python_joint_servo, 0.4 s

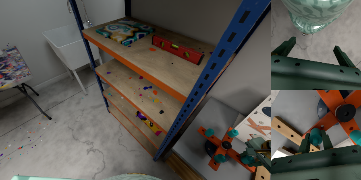R joints -14 23 32 109 77 -132 101, 237 -494 897, -2 -1 -100, 96 29 -2, 31. L joints 14 17 -129 30 -128 -8 -30, 43 249 544, -9 -24 -97, -95 33 1, 110. Torso joints 456. Base. Camera 110 4 1490, 66 3 -75, 5 -100 0
right.servo_j([-0.249, 0.405, 0.566, 1.895, 1.343, -2.309, 1.762])
right.gripper.move(0.031)
left.servo_j([0.247, 0.294, -2.256, 0.522, -2.235, -0.148, -0.523])
left.gripper.move(0.110)
torso.move(0.456)
base.move(0.000, 0.000, 0.000)

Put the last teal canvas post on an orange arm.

right.servo_j([-0.253, 0.396, 0.563, 1.890, 1.318, -2.285, 1.740])
right.gripper.move(0.000)
